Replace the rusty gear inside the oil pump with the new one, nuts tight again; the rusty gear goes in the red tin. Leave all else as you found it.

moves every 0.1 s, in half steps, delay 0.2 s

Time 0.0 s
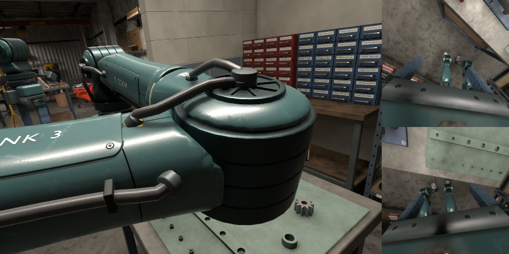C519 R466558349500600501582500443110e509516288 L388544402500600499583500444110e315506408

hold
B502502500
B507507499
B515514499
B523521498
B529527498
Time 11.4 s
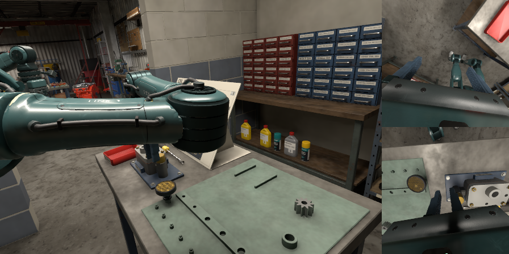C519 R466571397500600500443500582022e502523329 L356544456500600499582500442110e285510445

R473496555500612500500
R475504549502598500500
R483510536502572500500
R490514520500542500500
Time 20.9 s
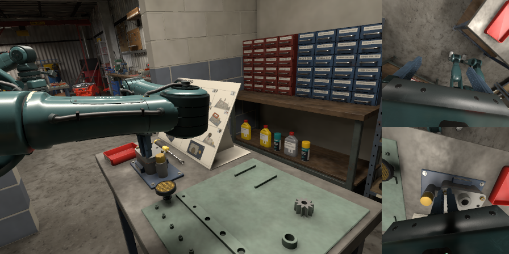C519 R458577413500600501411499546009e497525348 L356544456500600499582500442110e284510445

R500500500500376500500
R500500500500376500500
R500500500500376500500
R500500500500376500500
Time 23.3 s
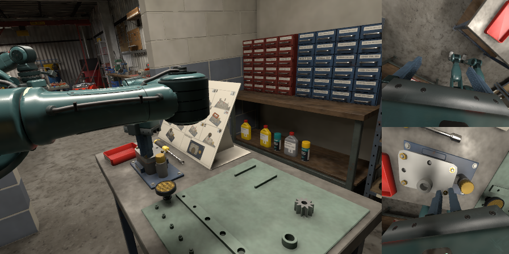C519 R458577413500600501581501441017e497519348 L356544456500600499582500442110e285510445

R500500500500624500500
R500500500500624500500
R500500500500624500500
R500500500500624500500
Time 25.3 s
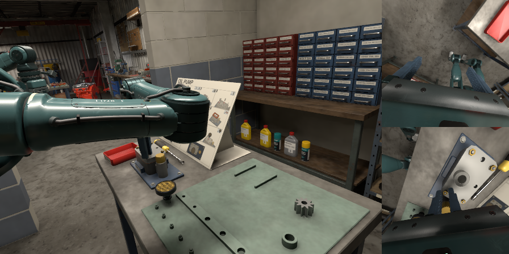C519 R458577413500600501533500594017e496527348 L356544456500600499582500442110e284510445

hold
R500500500
R500500500500498500483
hold
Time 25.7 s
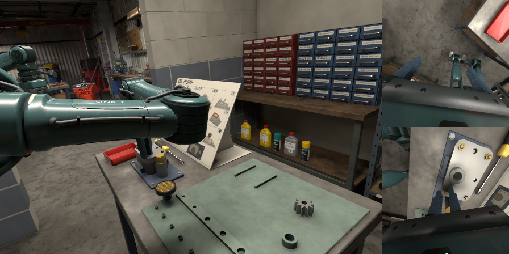C519 R458577413500600501547500588017e496528348 L356544456500600499582500442110e284510445

hold
hold
R500500500500492500500
R500500500500450500500
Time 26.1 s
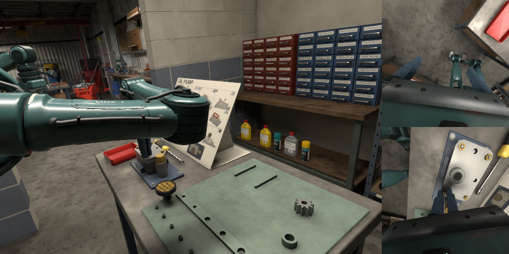C519 R458577413500600501546500589009e496528348 L356544456500600499582500442110e284510445

R500500500500406500500e502486502
R500500500500382500500
R500500500500376500500
R500500500500376500500
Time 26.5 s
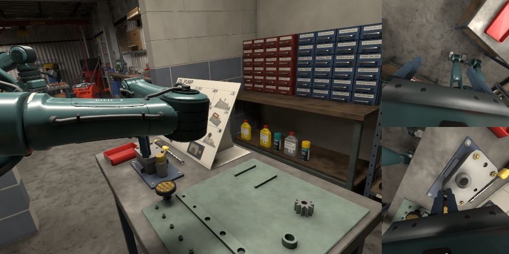C519 R458577413500600501503500600009e496527348 L356544456500600499582500442110e284510445

R500500500500376500500
R500500500500378500500
R500500500500376500500
R500500500500376500500
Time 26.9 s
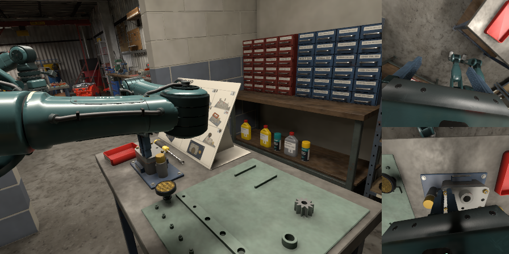C519 R458577413500600500424500565009e497525348 L356544456500600499582500442110e284510445

R500500500500376500500e502486500
R500500500500376500500
R500500500500376500500
R500500500500376500500
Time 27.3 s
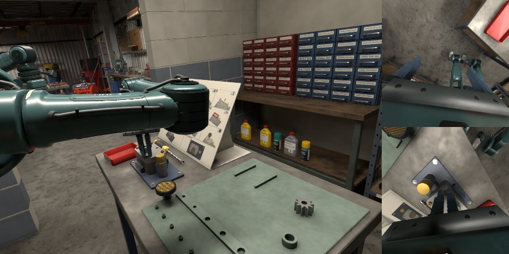C519 R458577413500600500402500481009e497523348 L356544456500600499582500442110e284510445

R500500500500376500500
R500500500500376500500
R498500500500376500500
R498500500500376500500
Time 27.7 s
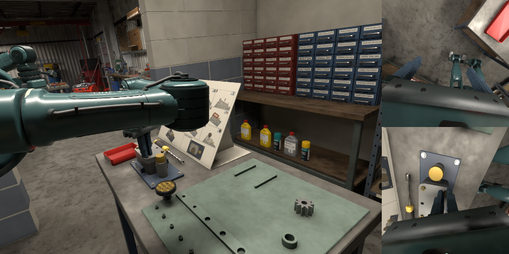C519 R458577413500600501454501411009e497522348 L356544456500600499582500442110e284510445

R498500500500376500500e500488502
R498500500498376500500
R500500500498376500500
R500500500500376500500
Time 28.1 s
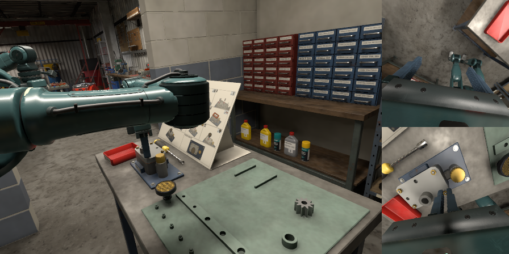C519 R458577413500600501540501409009e497521348 L356544456500600499582500442110e284510445

R500498498500378500500
R500500498500392500500
R500500498500414500510
R500500498500448500508
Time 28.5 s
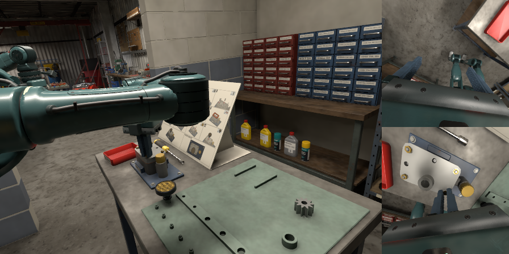C519 R458577413500600501596500473009e497520348 L356544456500600499582500442110e284510445

hold
hold
R500498502500508500500
R500498502500550500500
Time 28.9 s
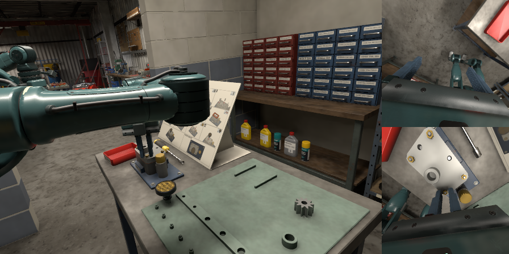C519 R458577413500600501600500504017e497519348 L356544456500600499582500442110e284510445

R500500500500596500500
R500502500500620500500e498498504
R500500500500624500500
R500500500500624500500
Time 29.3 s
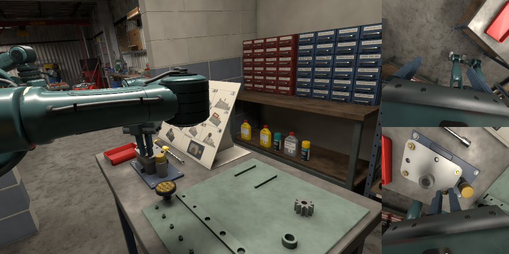C519 R458577413500600501592501460017e497520348 L356544456500600499582500442110e284510445

R500500500500624500500
R500500500500624500500
R500500500500624502500
R500500500500624502500
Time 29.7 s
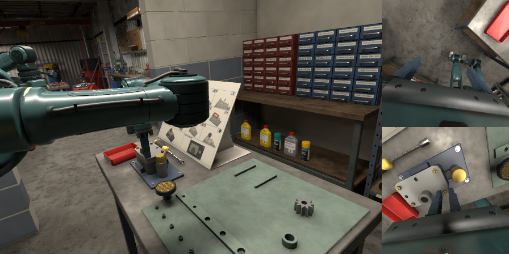C519 R458577413500600501525501403017e497520348 L356544456500600499582500442110e284510445

R500500500500624500500
R500500500500624500500
R500500500500622500500
R500500500500622500500
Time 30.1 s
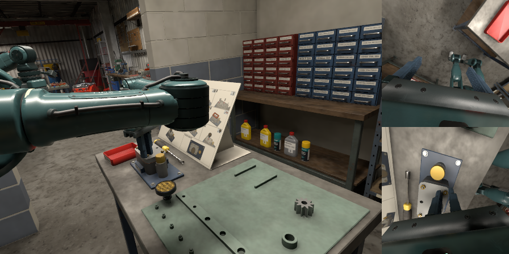C519 R458577413500600501440500420017e497522348 L356544456500600499582500442110e284510445

R500500500500624500500
R500500500500624500500e500500500
R500500500500624500500
R500500500500624500500
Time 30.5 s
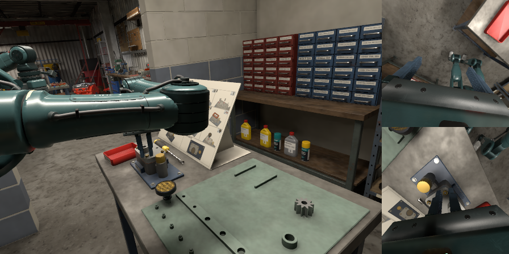C519 R458577413500600501400500496017e497524348 L356544456500600499582500442110e284510445

R500500500500624500500
R500500500500624500500
R500500500500624500500
R500500500500622500500
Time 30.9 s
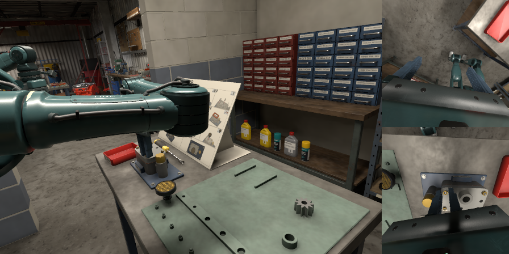C519 R458577413500600501435499576017e497524348 L356544456500600499582500442110e284510445

R500500500500620500500
R500500500500608500500
R500502500500588500500
R500500500500552500500
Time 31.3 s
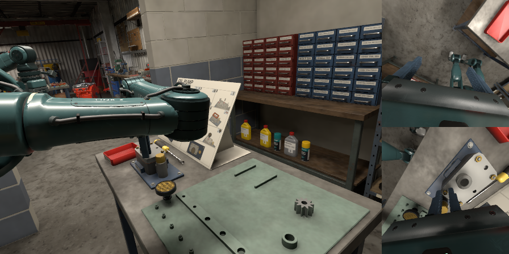C519 R458577413500600501516499599017e497527348 L356544456500600499582500442110e284510445

hold
hold
hold
R498502500
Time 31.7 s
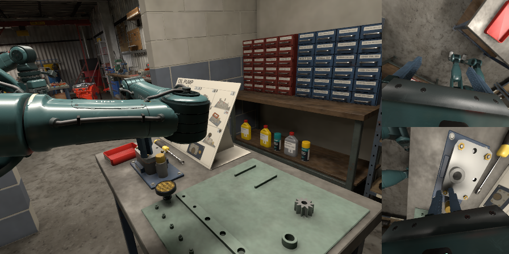C519 R458577413500600501546499589017e496528348 L356544456500600499582500442110e284510445

R498502500500500500483
hold
hold
hold
R500500498500492500500
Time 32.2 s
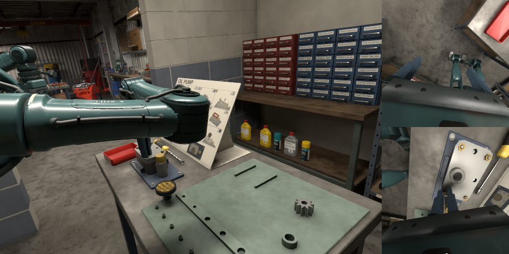C519 R458577413500600501546499589009e496528348 L356544456500600499582500442110e284510445

R500500498500450500500
R500500498500404500500
R500500500498382500500e502484502
R500500500498378500500
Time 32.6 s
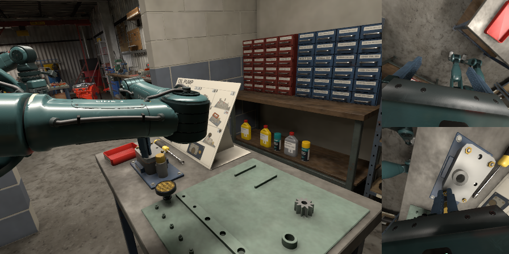C519 R458577413500600501524499597009e496528348 L356544456500600499582500442110e284510445

R500500500500376500500
R500500500502376500500
R500500500500376500500
R500500500500376500500
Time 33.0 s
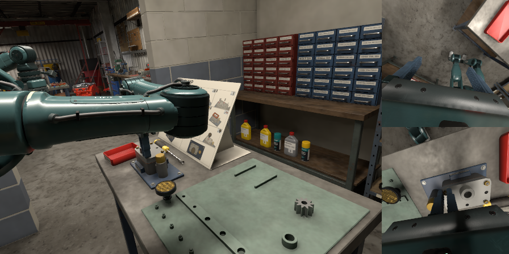C519 R458577413500600501440499580009e497525348 L356544456500600499582500442110e284510445

R500500502500376500500
R500500502500376500500
R500500502500376500500e502486500
R498500502502376500500
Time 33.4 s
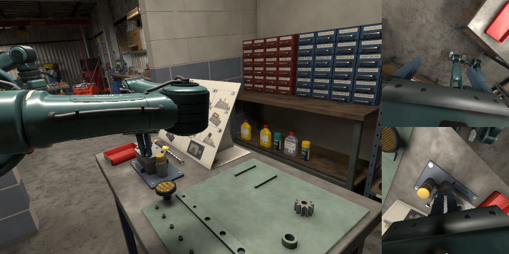C519 R458577413500600500400500503009e497524348 L356544456500600499582500442110e284510445

R498500502502376500500
R498500502500376500500
R498500500500376500500
R498500500500376500500
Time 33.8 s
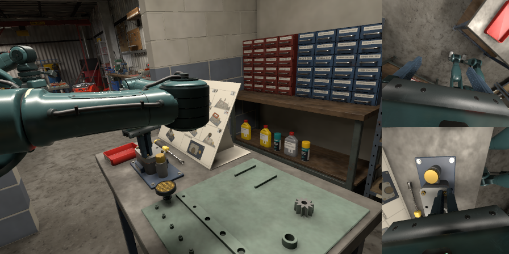C519 R458577413500600501435501424009e497522348 L356544456500600499582500442110e284510445

R498500500500376500500
R498500500500376500500
R498500500498376500500
R498500500498376500500e500490502
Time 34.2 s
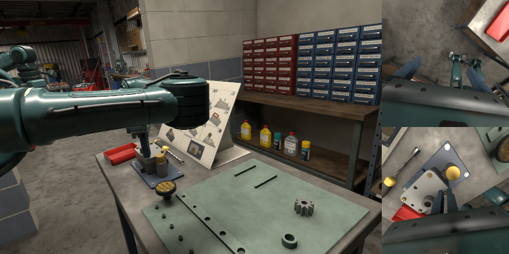C519 R458577413500600501519501402009e497521348 L356544456500600499582500442110e284510445

R498500498498376500500
R498500498500380500500
R498500498500392500500
R498500498498412500510
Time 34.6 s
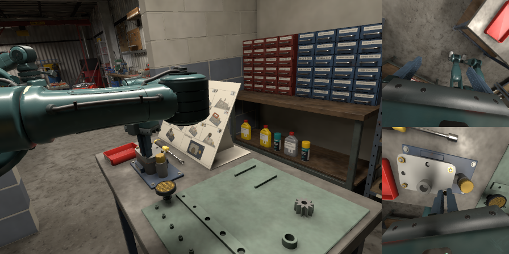C519 R458577413500600501589500454009e497519348 L356544456500600499582500442110e284510445

R498500498498448500508
hold
hold
R502500500500508500500
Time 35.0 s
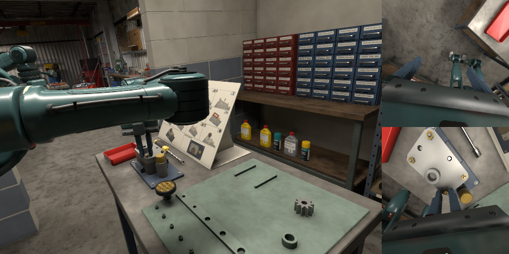C519 R458577413500600501600500504017e497519348 L356544456500600499582500442110e284510445

R502500500500550500500
R500500500500596500500
R500500500500620500500
R500500500500624500500e500500500
